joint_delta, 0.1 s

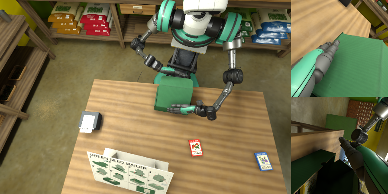R joints 35 37 -23 123 89 -70 -105, 456 -24 912, 62 56 -55, -68 73 -2, 28, tips 56 104 75, 26 141 100, 4 153 102, -17 145 98, -39 121 88. L joints 68 26 -42 65 102 -90 19, 540 54 888, -75 -52 -42, -66 62 41, 29, tips 56 -104 74, 27 -143 97, 5 -153 102, -17 -145 97, -40 -123 85. Torso joints 179. Base. Camera 959 0 1778, -37 -17 -91, -35 94 -4

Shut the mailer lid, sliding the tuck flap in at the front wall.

R507488492475489509464499t500500499i500503496m500499500r500500499l500502497 L501500499499500498501499t500500500i499500501m500501501r500500500l500500499 B500500500
